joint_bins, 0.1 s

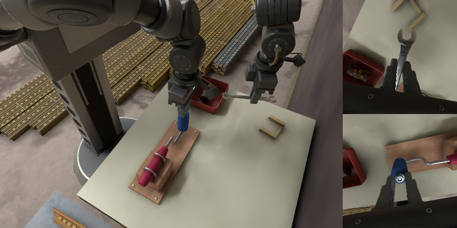R joints 120 -9 -124 102 -47 22 8, 446 25 133, 0 0 -100, 22 -97 0, 20. L joints 109 19 -116 86 -72 19 9, 585 192 147, 1 0 -100, 55 -83 0, 12. Torso joints 714. Base. Camera 704 -339 682, -40 47 -79, 77 64 0

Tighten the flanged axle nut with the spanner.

128 129 128 129 129 126 85 47 128 128 128 129 128 128 129 0 129 128 128 128
